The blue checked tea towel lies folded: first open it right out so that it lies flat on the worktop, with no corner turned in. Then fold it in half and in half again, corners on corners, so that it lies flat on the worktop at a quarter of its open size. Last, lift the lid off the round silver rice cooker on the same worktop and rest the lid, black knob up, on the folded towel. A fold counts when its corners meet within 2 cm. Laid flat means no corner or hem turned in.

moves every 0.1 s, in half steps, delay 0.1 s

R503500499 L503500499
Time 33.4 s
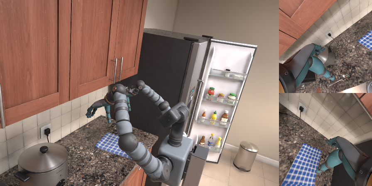C520 R489656587500600500410500543096t515488623i521606624m504606625r487607622l472604602e563646593 L464636498500600500590500457096t515512623i521394624m504394625r487393622l472396602e505626436

R503504499 L503504499
R503518499e496518498 L503518499e497520503
R503534499e496536498 L501534498e497536503
R503546499e497546501 L501546498e496544500
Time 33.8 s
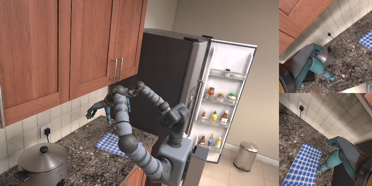C520 R489661587500600500410500543096t515488623i521606624m504606625r487607622l472604602e563650594 L464640498500600500590500457096t515512623i521394624m504394625r487393622l472396602e505630436

R503546499e499544502 L503548499e496544498
R502542496e498542499 L503542497e497542501
R503538497e496540498 L503538497e498540504
R503536497e496540498 L503536497e498540504
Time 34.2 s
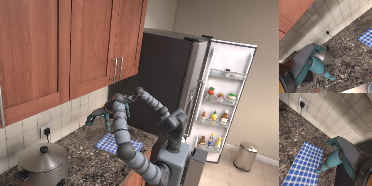C520 R489670587500600500410500543096t515488623i521606624m504606625r487607622l472604602e564658594 L464649498500600500590500457096t515512623i521394624m504394625r487393622l472396602e504637435

R503530499e493536495 L503530499e501536509
R501516498e492522492 L503516499e502524512
hold
hold
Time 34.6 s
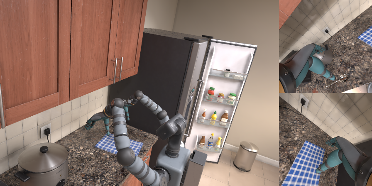C520 R488675587500600500410500543096t515488623i521606624m504606625r487607622l472604602e563665593 L464654498500600500590500457096t515512623i521394624m504394625r487393622l472396602e505644436

hold
hold
hold
hold
R500502494497500503500
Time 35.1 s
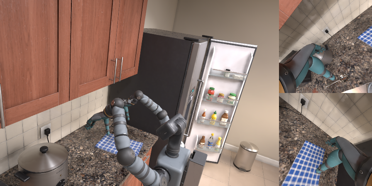C520 R488675587500600500410500543096t515488623i521606624m504606625r487607622l472604602e563665593 L464654498500600500590500457096t515512623i521394624m504394625r487393622l472396602e505644436

R496504488491500505500
R491506479487500505500e500500500
R487506473482498508500e504500502
R486508466476498512500e505504504
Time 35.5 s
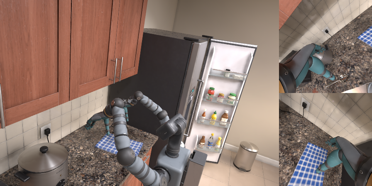C520 R487676583497600492410500543096t515488623i521606624m504606625r487607622l472604602e564665594 L464654498500600500590500457096t515512623i521394624m504394625r487393622l472396602e505644436

R483510458469500511500e504508506
R484508450462502512500e504508506
R484506444456504512500e508508508
R484502439448506511500e508510508
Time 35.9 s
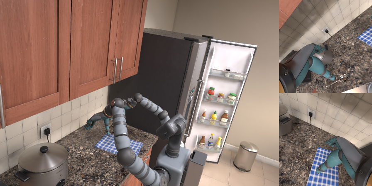C520 R482678573488594468410503543096t515488623i521606624m504606625r487607622l472604602e566666595 L464654498500600500590500457096t515512623i521394624m504394625r487393622l472396602e505644436

R486498436440508510500e510510508
R488492436432510506500e513512510
R491484438427514504500e513512510
R493476445418518498500e516510509
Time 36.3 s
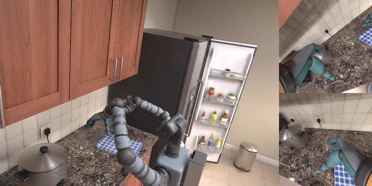C520 R478676557479568429412519544096t515488623i521606624m504606625r487607622l472604602e569668597 L464654498500600500590500457096t515512623i521394624m504394625r487393622l472396602e505644436

R492470456410520493500e516512509
R490460468403524488500e514512508
R487448473399526477500e507504503
R485442479396524468500e501494498
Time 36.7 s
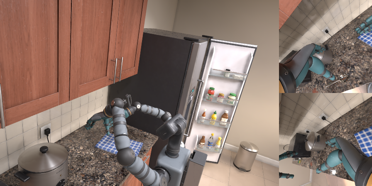C520 R474664547465501406424558529096t515488623i521606624m504606625r487607622l472604602e573671599 L464654498500600500590500457096t515512623i521394624m504394625r487393622l472396602e505644436

R482444490393524460500e497492497
R477450508391526455500e497492497
R475450524386526452500e499494497
R477454540377524453500
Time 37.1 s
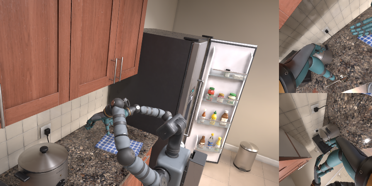C520 R468650550439448440450584478096t515488623i521606624m504606625r487607622l472604602e574668598 L464654498500600500590500457096t515512623i521394624m504394625r487393622l472396602e505644436

R478466552372522453500
R478484562372522453500
R481506566371522451500
R485528563373522451500
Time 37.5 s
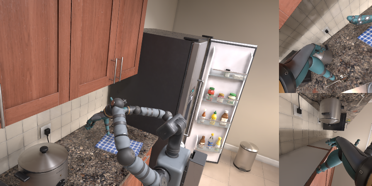C520 R462647566414450510465544417096t515488623i521606624m504606625r487607622l472604602e575669599 L464654498500600500590500457096t515512623i521394624m504394625r487393622l472396602e505644436

R491546559375522452500
R496562552375524452500
R504572543378526454500
R512580533385528454500
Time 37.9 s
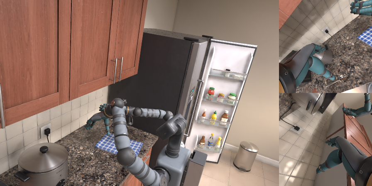C520 R460662579413513547451473417096t515488623i521606624m504606625r487607622l472604602e576669599 L464654498500600500590500457096t515512623i521394624m504394625r487393622l472396602e505644436

R526586530396532459500
R543592537414536462500
R555594540431538463500e520536515
R564592533443536461500e522536514
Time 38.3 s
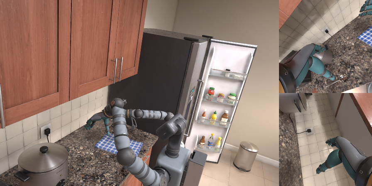C520 R468681586433562541426448458096t515488623i521606624m504606625r487607622l472604602e579672601 L464654498500600500590500457096t515512623i521394624m504394625r487393622l472396602e505644436

R568590524451532462500e521534511
R570580514456530464500e522532509
R571572506461528464500e521526507
R569562501466524466500e520518504
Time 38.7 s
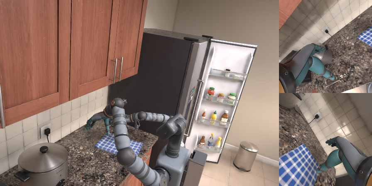C520 R486704590467592522406466500096t515488623i521606624m504606625r487607622l472604602e587681604 L464654498500600500590500457096t515512623i521394624m504394625r487393622l472396602e505644436

R566554497472520469500e518516503
R561546495477516473500e514516502
R553536492482514475500e514510502
R546528493485512479500e506510500
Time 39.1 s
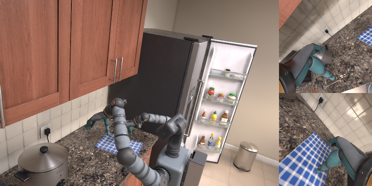C520 R499714589487599508402485516096t515488623i521606624m504606625r487607622l472604602e590684604 L464654498500600500590500457096t515512623i521394624m504394625r487393622l472396602e505644436

R537520494489510485500
R528514494492508488500
R517508496
R508502497499500497500
